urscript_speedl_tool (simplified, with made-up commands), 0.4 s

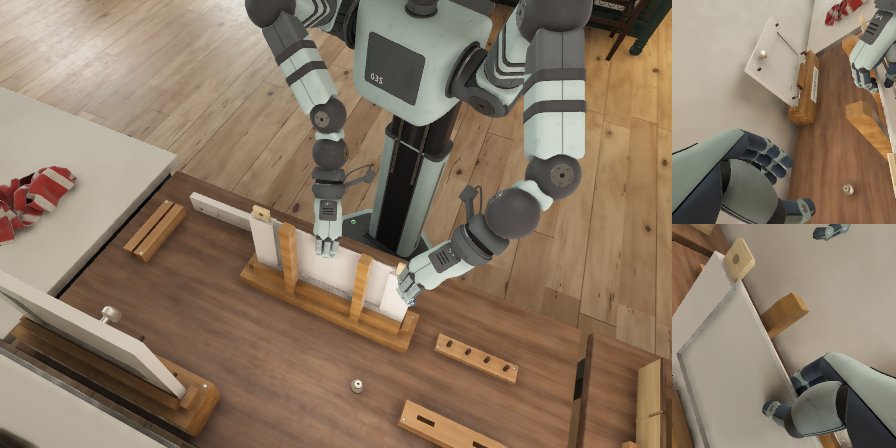R 19 765 483, -1 100 -10, -3 -10 -99, 2, tips 16 35 103, 14 53 104, 3 49 105, -11 48 102. L 164 639 334, 0 100 1, 94 0 35, 35, tips 13 -16 104, 17 -63 105, 3 -63 106, -10 -63 102. Base. Camera 1007, 3 81 58, 100 -4 0

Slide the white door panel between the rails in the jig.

right: speedl(in_tool([-0.001, 0.005, -0.054, 0.00, 0.00, 0.00]), a=5)
right: rq_move(157)
right: set_thumb([-0.007, -0.044, 0.003])
right: set_index([0.005, 0.032, 0.005])
right: set_middle([0.000, 0.028, 0.000])
right: set_ring([0.000, 0.031, 0.000])
left: speedl(in_tool([0.000, 0.000, 0.000, 0.00, 0.00, 0.00]), a=5)
left: rq_move(145)
left: set_thumb([0.000, 0.000, 0.000])
left: set_index([0.000, 0.000, 0.000])
left: set_middle([0.000, 0.000, 0.000])
left: set_ring([0.000, 0.000, 0.000])
set_base([0.000, 0.000, 0.000])
